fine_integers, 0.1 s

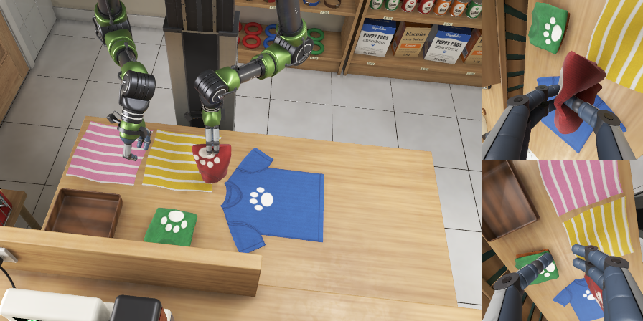R 335 -151 232, 0 0 -100, -94 34 0, 29, tips 0 -24 146, 12 22 147, -12 22 147. L 291 75 208, 51 6 -86, -85 -11 -52, 1, tips 0 8 143, 12 -11 146, -12 -9 145. Base. Camera 1097 177 1356, -56 -1 -83, -6 100 4
33543,-15073,23230,17998,-25699,-42,2922,0,-2400,14560,1152,2215,14666,-1151,2249,14653,29138,7470,20847,-20242,17769,-4988,67,0,807,14290,1152,-1075,14597,-1152,-865,14490,0,0,0

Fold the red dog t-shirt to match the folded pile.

33569,-15096,23218,18002,-25703,-47,2880,0,-2375,14555,1152,2226,14661,-1151,2249,14647,28136,7940,20821,-20435,17780,-4775,0,0,-164,13873,1152,3,14172,-1151,-52,14139,-10,-1,0
